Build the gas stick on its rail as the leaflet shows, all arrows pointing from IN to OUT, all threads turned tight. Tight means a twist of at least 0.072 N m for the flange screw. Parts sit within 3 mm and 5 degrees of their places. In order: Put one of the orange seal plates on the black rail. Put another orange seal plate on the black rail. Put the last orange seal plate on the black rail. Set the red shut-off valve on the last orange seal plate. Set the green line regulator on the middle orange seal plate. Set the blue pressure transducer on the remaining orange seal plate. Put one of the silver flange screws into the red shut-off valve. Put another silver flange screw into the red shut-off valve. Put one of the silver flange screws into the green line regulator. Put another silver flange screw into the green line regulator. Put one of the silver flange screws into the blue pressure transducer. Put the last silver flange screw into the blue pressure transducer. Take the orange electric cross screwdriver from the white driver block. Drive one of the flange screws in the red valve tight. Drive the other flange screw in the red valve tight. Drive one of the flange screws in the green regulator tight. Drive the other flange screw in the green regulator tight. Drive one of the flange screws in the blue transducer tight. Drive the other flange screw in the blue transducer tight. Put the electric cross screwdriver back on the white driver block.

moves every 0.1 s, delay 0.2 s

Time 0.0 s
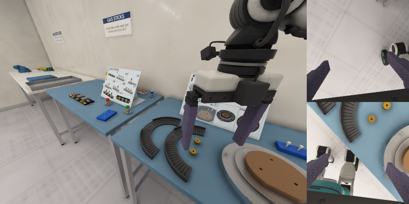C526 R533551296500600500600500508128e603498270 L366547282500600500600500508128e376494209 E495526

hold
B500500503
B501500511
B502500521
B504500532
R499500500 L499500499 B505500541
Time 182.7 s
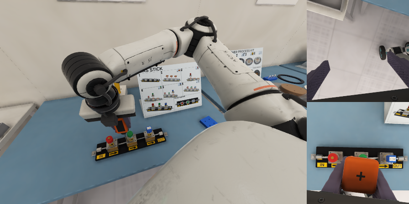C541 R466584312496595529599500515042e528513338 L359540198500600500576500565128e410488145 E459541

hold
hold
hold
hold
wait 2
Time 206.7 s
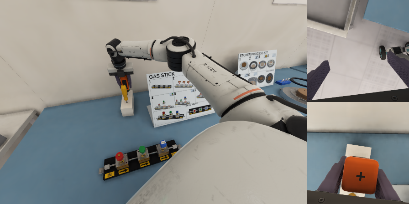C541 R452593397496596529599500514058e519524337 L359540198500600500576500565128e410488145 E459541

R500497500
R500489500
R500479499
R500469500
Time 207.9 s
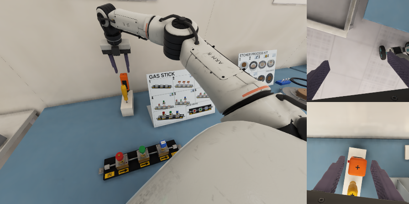C541 R452563396495596529599501514058e515513332 L359540198500600500576500565128e410488145 E459541

R500499500
hold
hold
hold
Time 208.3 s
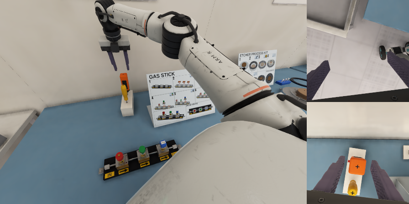C541 R452562396496596529599500514058e514512332 L359540198500600500576500565128e410488145 E459541

hold
hold
hold
hold
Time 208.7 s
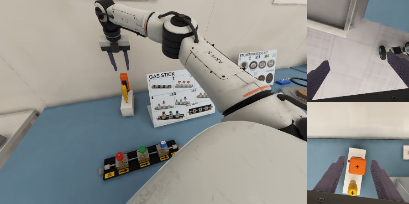C541 R452562396496595529599500514058e514512332 L359540198500600500576500565128e410488145 E459541

hold
hold
hold
hold
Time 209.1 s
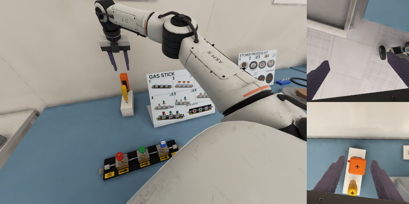C541 R452562396496595529599500514058e514512332 L359540198500600500576500565128e410488145 E459541

done
